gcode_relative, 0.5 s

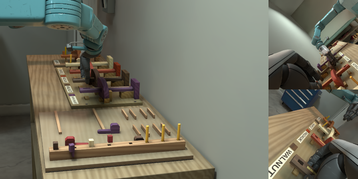R 479 -21 47, 2 4 -100, 5 100 4, 14, tips 15 31 124, 24 60 126, 6 61 125. L 522 289 164, 4 -53 -85, -6 85 -53, 5, tips 15 -37 124, 21 -56 125, 4 -57 125. Base. Camera 220 -1396 424, 30 91 -28, 95 -30 4

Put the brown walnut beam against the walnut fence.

T1 G91 G1 X4.8 Y0.5 Z-0.2 A0.0 B0.0 C0.0 S16.9
T1 M100 (thumb) -1.5 -15.5 3.9
T1 M100 (index) 0.8 9.0 2.0
T1 M100 (middle) 0.8 6.4 2.0
T2 G91 G1 X0.0 Y0.0 Z0.0 A0.0 B0.0 C0.0 S5.2
